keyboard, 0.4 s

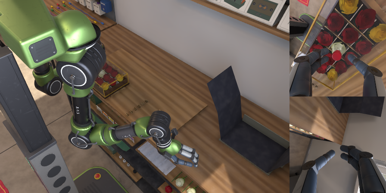R 154 917 547, 76 62 -20, 60 -79 -16, 13, tips 0 -15 146, 12 14 146, -12 14 147. L -306 1042 1309, -2 100 -9, 25 9 96, 48, tips 0 34 146, 12 -30 146, -12 -30 146. Base. Camera 1164, -2 71 70, 100 3 0

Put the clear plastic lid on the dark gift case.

R> x1 L> r64 w1 x3 thumb 0 -3 -1
